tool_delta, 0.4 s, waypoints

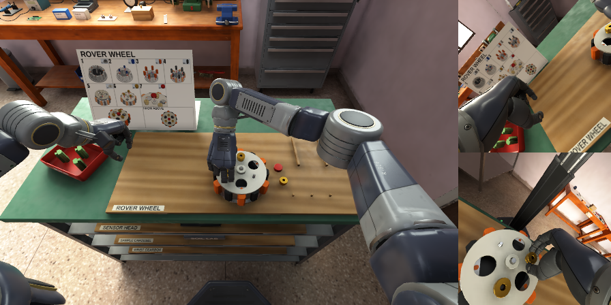R -1 540 341, 0 100 0, -9 0 -100, 23, tips 15 26 124, 24 65 126, 7 62 126, -10 40 66, -21 39 59. L -294 464 365, 0 100 0, -26 0 -96, 17, tips 15 -25 124, 15 -69 126, 6 -43 74, -10 -40 66, -21 -39 59. Base. Head 0 52. Camera 637, 0 79 61, 100 0 0

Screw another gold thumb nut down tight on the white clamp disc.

R501499501501501500482t500512497i499495499m499494498r500500497l501500498 L501500500500500501501t500499500i500500500m500500500r500501500l500500501 B500500500 E505498
